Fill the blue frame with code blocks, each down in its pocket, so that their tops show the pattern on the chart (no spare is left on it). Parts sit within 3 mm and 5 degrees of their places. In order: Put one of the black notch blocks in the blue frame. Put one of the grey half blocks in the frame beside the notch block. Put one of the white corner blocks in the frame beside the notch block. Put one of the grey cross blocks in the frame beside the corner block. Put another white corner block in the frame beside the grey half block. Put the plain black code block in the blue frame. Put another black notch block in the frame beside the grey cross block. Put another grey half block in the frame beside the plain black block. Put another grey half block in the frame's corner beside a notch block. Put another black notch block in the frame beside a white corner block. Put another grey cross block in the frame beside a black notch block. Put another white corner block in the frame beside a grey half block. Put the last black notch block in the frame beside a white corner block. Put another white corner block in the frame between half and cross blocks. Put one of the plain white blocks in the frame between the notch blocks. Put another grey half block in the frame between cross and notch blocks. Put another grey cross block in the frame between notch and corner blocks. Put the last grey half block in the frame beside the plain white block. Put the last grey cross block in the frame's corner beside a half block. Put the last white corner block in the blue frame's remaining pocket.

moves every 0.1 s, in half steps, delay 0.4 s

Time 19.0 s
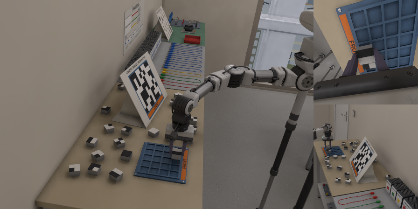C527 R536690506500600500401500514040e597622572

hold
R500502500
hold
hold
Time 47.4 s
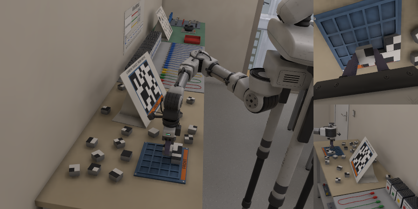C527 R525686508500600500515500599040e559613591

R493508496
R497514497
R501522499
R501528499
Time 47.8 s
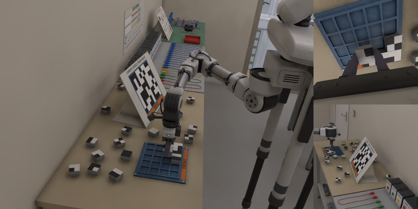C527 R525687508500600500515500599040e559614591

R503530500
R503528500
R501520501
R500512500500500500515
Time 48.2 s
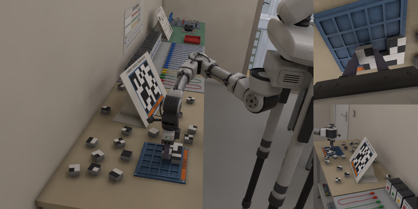C527 R525690507500600500514500599040e558615590

hold
hold
hold
hold
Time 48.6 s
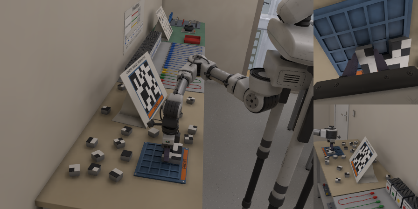C527 R525695507499600500514500599040e558618590

hold
hold
hold
R497476500500498500505
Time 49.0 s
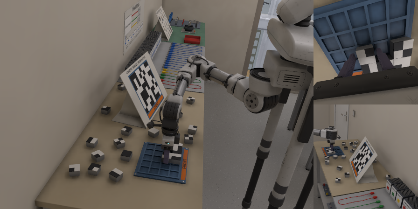C527 R525696507500600500514500599055e558619590

R492450500500492500500
R460440501500462500500e494468492
R427448503499428499500e482472481
R404464503499406499500e474488475
R400480505500400500500e468500470
R400492505500398500500e465508467
R400500505500400500500e462510462
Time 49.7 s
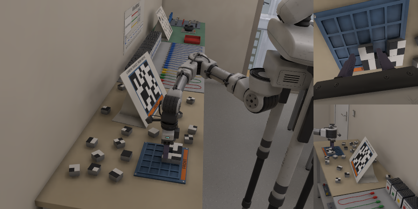C527 R522688507500600500504500600057e558615590

R404508506500406500500e466516466
R414516504499414501500e466518463
R436522504500434503500
R458524501500458503500
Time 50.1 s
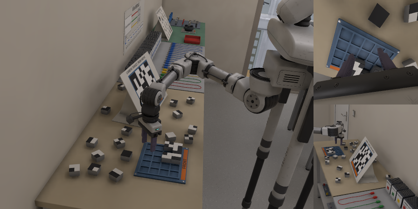C527 R502683508501600500440501580060e551614584

R479516502500480503500
hold
hold
hold
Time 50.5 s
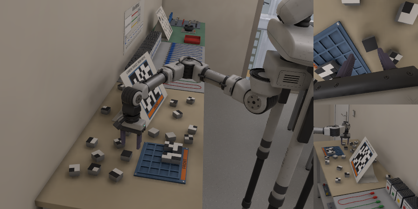C527 R485685510501600500406501533060e545618577

R499518499500498500500
R497538497
R497550497
R497546500500500500460
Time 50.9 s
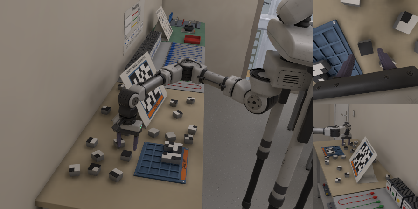C527 R483687510500600500403500525060e544619576

R499530501500500500460
R500514500500500500460e500498500
R500504500e500492500
Re501498501
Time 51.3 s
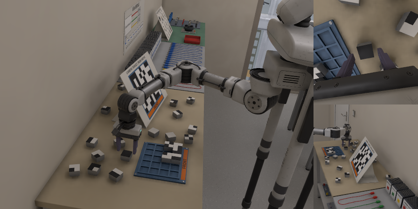C527 R482694510500600500403500524060e543623576

R500500500500500500460
R500500500500500500490
R500500500500500500490
R500500500500500500490
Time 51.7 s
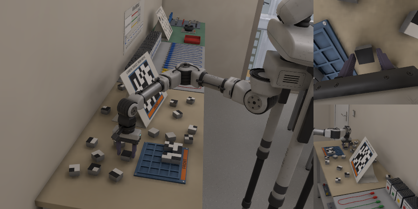C527 R482698510500600500403500523047e543624575

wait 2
R503476500
R511450497
R549432486500498500500e513458515
R591436473501494499500
R620452465501492499500
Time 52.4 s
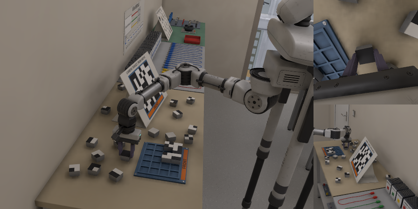C527 R482698510500600500403500523040e543624575

R632472464501490499500e523480525
R629490464500492497500e519486521
R618502468500492497500e510494510
R587516474e504506507
